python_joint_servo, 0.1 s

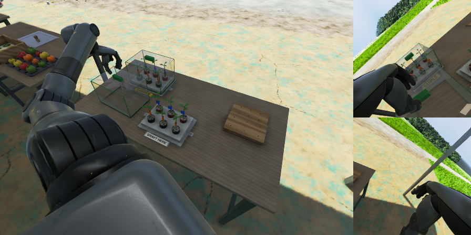R joints 60 93 -18 118 92 -93 44, 513 -303 1390, 0 0 -100, 100 0 0, 96, tips 17 -13 122, 29 106 123, 6 107 125, -18 107 121. L joints -21 63 48 68 75 -70 -29, 292 813 1053, 0 0 -100, -94 -33 0, 37, tips 17 -20 124, 26 -73 125, 6 -73 125, -13 -40 66. Torso joints 767. Base. Head 52 50. Camera 98 61 1517, 40 50 -77, 78 -62 0
right.servo_j([1.040, 1.619, -0.309, 2.061, 1.598, -1.615, 0.766])
right.gripper.move(0.096)
right.move_thumb(0.017, -0.013, 0.122)
right.move_index(0.029, 0.106, 0.123)
right.move_middle(0.006, 0.107, 0.125)
right.move_ring(-0.018, 0.107, 0.121)
left.servo_j([-0.364, 1.108, 0.832, 1.188, 1.307, -1.221, -0.499])
left.gripper.move(0.037)
left.move_thumb(0.017, -0.020, 0.124)
left.move_index(0.026, -0.073, 0.125)
left.move_middle(0.006, -0.073, 0.125)
left.move_ring(-0.013, -0.040, 0.066)
torso.move(0.767)
base.move(0.000, 0.000, 0.000)
head.move(0.899, 0.873)

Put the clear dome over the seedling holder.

right.servo_j([1.041, 1.618, -0.310, 2.060, 1.597, -1.617, 0.766])
left.servo_j([-0.356, 1.105, 0.822, 1.180, 1.302, -1.212, -0.503])
left.gripper.move(0.036)
